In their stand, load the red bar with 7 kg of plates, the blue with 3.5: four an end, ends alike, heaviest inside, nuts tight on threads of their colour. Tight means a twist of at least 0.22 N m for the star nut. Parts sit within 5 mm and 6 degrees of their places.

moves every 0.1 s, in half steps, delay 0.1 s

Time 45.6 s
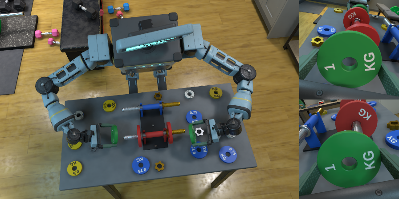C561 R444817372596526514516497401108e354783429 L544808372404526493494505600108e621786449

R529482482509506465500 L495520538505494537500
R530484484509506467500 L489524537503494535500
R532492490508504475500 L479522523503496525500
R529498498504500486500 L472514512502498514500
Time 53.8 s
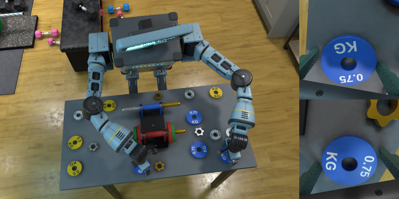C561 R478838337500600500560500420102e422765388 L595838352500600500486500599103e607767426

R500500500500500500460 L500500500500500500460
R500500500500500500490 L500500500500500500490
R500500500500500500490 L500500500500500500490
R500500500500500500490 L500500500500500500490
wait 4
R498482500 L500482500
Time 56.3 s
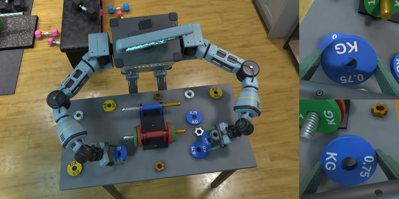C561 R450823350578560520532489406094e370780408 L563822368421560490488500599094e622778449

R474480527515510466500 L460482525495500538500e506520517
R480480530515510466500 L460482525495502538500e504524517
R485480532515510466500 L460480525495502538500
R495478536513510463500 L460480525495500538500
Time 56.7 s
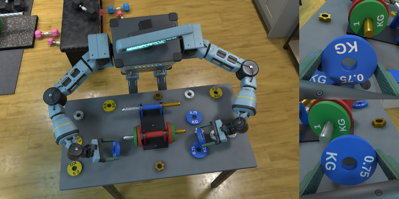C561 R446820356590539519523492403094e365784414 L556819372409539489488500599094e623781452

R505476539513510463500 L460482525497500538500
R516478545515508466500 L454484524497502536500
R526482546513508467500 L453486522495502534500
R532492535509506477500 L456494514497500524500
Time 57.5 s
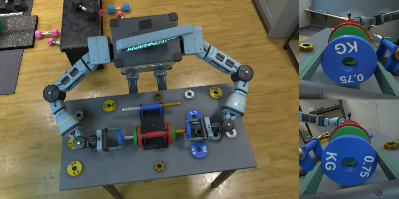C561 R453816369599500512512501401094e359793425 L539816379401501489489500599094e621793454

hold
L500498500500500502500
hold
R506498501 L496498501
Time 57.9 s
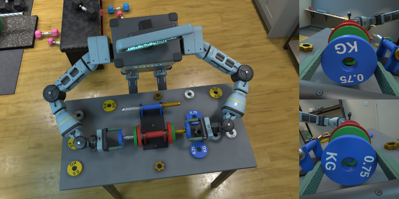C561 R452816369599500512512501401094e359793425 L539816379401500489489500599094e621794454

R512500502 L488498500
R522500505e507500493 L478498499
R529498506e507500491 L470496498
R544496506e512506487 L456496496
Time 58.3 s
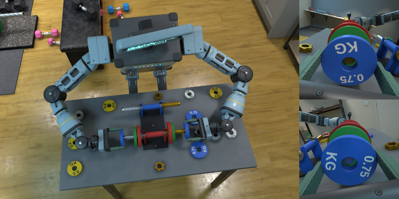C561 R456816369599500512512501401094e361793423 L536816378401500489489500599094e620794453

R559496508e518514484 L440498496
R559496508e521512483 L440496496
R542496506e516508486 L456496496
R522496503e509504493 L476496499
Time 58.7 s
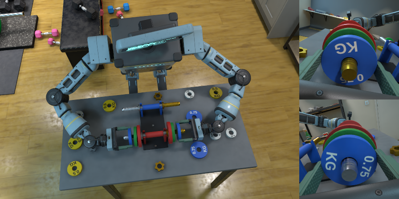C561 R467816370599500512512501401094e364795420 L525816377401500489489500599094e617797449

R510496503
R504496503500500498500
hold
hold
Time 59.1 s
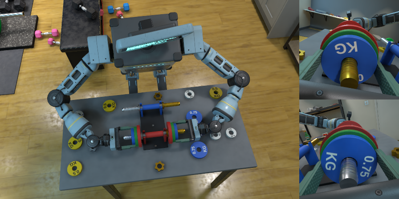C561 R469816370599500511511501401094e365796420 L522816377401500489489500599094e616797448

R502498502500500500515 L498498502500500500515
hold
hold
hold
L512504500
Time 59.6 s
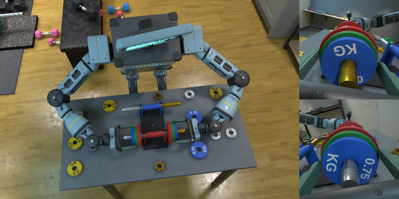C561 R469815371599500511511501401109e365796420 L522815377401500489489500599110e616797447

R500504502 L530502502
L541488512503498492500
L539464522509494479500
R498500500 L528446528512490469486
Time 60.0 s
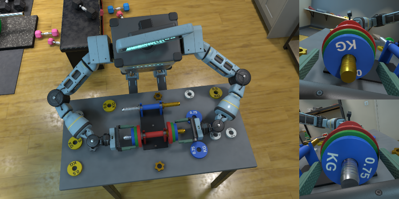C561 R469816371599500511511501401109e365796420 L527815378401503488488499599109e618795450

R496500499 L516442530513490467500e538412533
R494500499 L506448529515490468500
R494500499 L500454526515490466500
R494500499 L494458527515490466500
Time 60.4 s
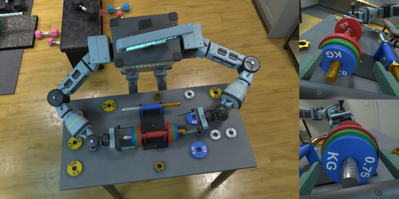C561 R469816371599500511511501401109e365796420 L531802386407531482479492597095e627773458

R494500499 L488464527515488468500
R492500499 L482470526515488466500
R492500499 L478474525517490466500
R490500499 L473478522517490466500
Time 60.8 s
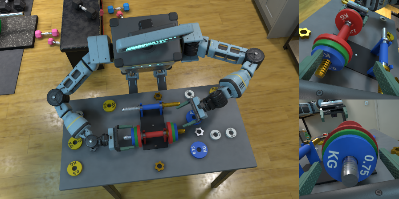C561 R467816371599500511511501401109e364795420 L528796391418553480470489595095e627764458

R490500499 L469484522515488466500e476440456
R490500499 L466488524515488468500e468432453
R490500499 L464490525515488468500
R492500499 L461494523515488466500
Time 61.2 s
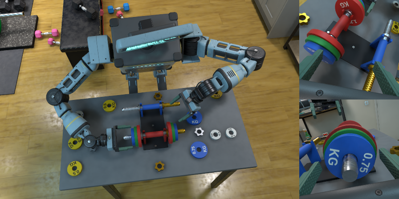C561 R465816370599500512512501401109e363795421 L521792397439577481458488590095e620747446

R492500499 L455496522515490466500
R492500499 L452500524515490468500
R494500499 L450502523515488468500
R494500499 L448504523515488466500
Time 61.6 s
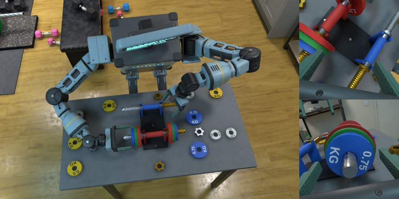C561 R463816370599500511511501401109e363795422 L511792403462592486448491585095e603733432

L444508523515490466500e391454439
R496500499 L444508523514490470500e393472445
R498500500 L449508519512492473500e401480456
R498500500 L457508516511494477500
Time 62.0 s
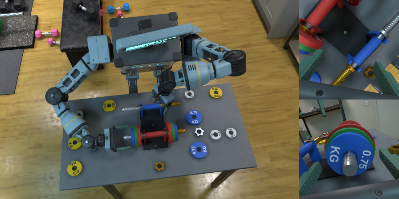C561 R462816370599500511511501401109e362794422 L500793408487599495439496579095e580725420

L464508513509494481500
L477506509506496487500
L489502505
hold
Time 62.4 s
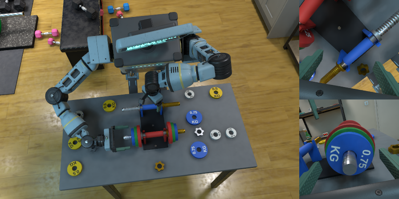C561 R462816370599500511511501401109e362794422 L493794410500600500437500577095e569723417

L502500500500500500500
hold
B499499497
B499495487
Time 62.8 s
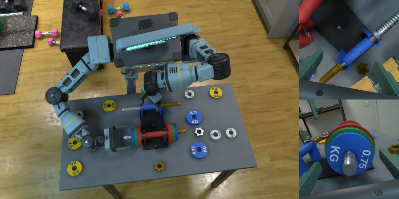C561 R462816370599500511511501401109e362794422 L493794410500600500436500577095e568723417

B498491473
B497486459
R496500499 L496500501 B495481448
B494478438
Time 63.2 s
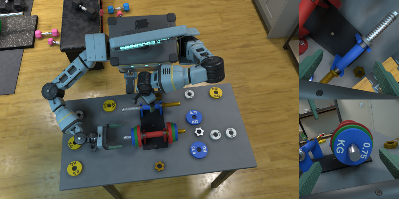C561 R446816373600500502502501400109e348794438 L480795410500600500444500583095e552723408

B494476432
B493475428
B493475428
B493476430
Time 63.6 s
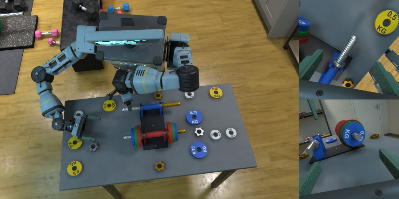C561 R414816384599500484484501401109e332794462 L455795414500600500460500592095e529723400

B494478435
B495480442
B496483452
B497488465
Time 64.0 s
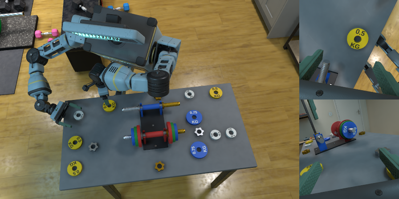C561 R382816402593500464464501407109e318794495 L428794424500600500479500598095e498723395

B498493479
hold
hold
hold
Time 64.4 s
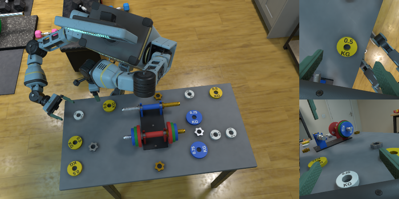C561 R372816411590500457457501410109e315794507 L420794429500600500487500599095e487723394

hold
hold
L500514500
L500532500
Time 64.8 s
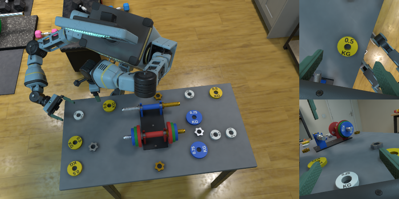C561 R373816410591500458458501409109e315794507 L420795428500600500486500599095e487723394

L498556500
L498574500
L498582502
L500576502e477530493
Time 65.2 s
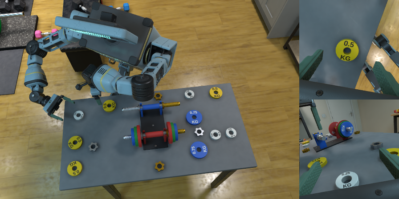C561 R372816410591500458458501409109e315794507 L420808428500600500486500599095e483730392

L500558500
L500538500
L500520500
hold
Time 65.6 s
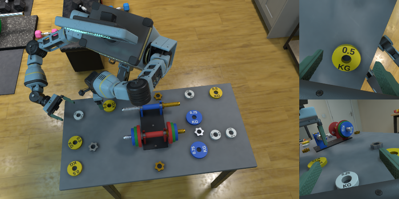C561 R372816410591500458458501409109e315794507 L420819428500600500486500599095e480734391

hold
hold
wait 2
L500496500
hold
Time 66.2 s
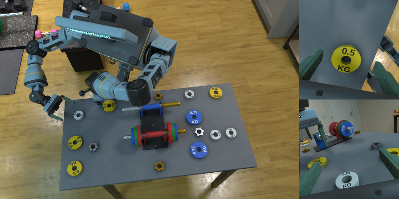C561 R372816410591500458458501409109e315794507 L420820428500600500486500599095e480734391

hold
hold
L508512501
L520526503
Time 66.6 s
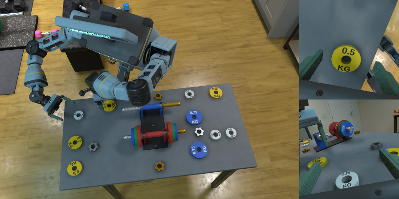C561 R372816410591500458458501409109e315794507 L420820428500600500486500599095e480734391

L534544505
L540556505
L530554504e501520492
L516546502
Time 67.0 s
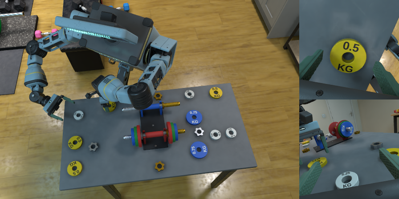C561 R373816410591500458458501409109e315794507 L427830429500600500486500599095e481738389

L506538501
L502530500
L500516500
hold
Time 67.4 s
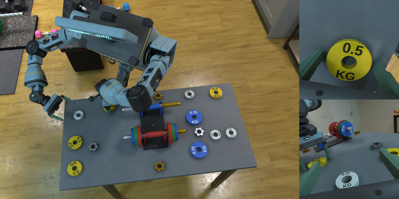C561 R372816410591500458458501409109e315794507 L428837429500600500486500599095e480742388

hold
L500500500500500500460
L500500500500500500460
L500500500500500500460
L500500500500500500460
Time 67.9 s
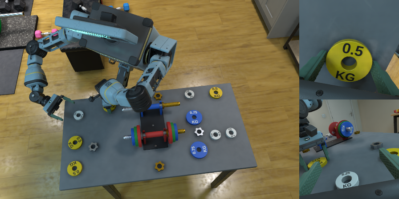C561 R372816410591500458458501409109e315794507 L428838429500600500486500599079e479743388

L500500500500500500490
L500500500500500500490
L500500500500500500490
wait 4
R488500500503500506486 L500496500
R476502501506500515500 L500492500
R462502501511500524500 L500482500
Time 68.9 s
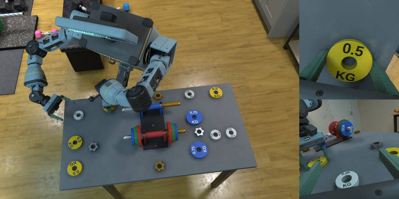C561 R372816410591502458458501409101e315794507 L428838429500600500486500599078e480743388

R449504501514500528500 L500474500
R441504502516500532500 L500466500
R439506502517500535500 L498458500
R439504502515500534500 L498454500
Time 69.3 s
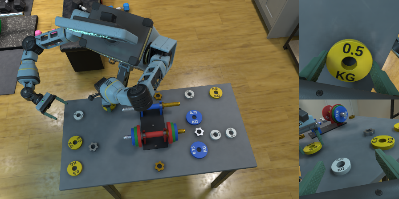C561 R359817411587528459457501410095e312783508 L428832429500600500486500599078e482739388

R437504503515500534500 L500454500e513470508
R435504503517500535500 L500454500e513472508
R437502503517500537500 L500452500e515472508
R437502503517500537500 L500452500
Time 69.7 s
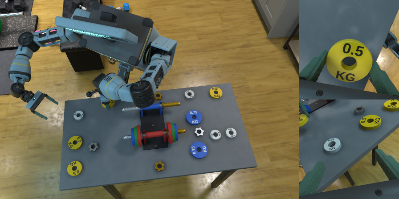C561 R347818411578551463457501410095e311777507 L428823429500600500486500599078e484734389

R437502503515500534500 L500450500
R435502503515500534500 L500450500
R435500503517500535500e502466482 L498450500
R435498503517500535500 L498450500
